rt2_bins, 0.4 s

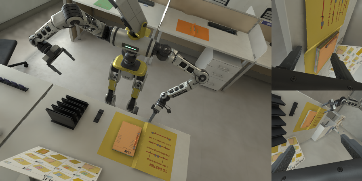R 369 -317 334, 16 87 -46, -69 43 58, 110. L 371 299 46, 81 -23 -54, 52 -15 84, 70. Base. Camera 910 161 1064, -59 -3 -80, -29 94 17

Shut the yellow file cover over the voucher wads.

0 128 128 128 128 128 128 0 145 128 126 132 145 127 93 128 128 128
